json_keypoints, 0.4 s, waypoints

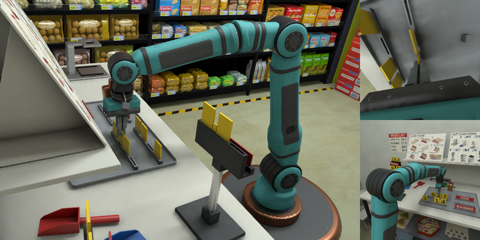R 633 -371 67, 0 0 -100, 93 -37 0, 3. Camera 1313 384 678, -70 -53 -48, -64 76 10
{"arm": {"points": [632.9, -371.1, 186.9, 622.5, -366.6, 66.8, 644.2, -375.2, 66.9]}}

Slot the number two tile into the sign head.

{"arm": {"points": [633.6, -371.2, 211.2, 624.7, -367.2, 91.2, 643.3, -374.6, 91.2]}}
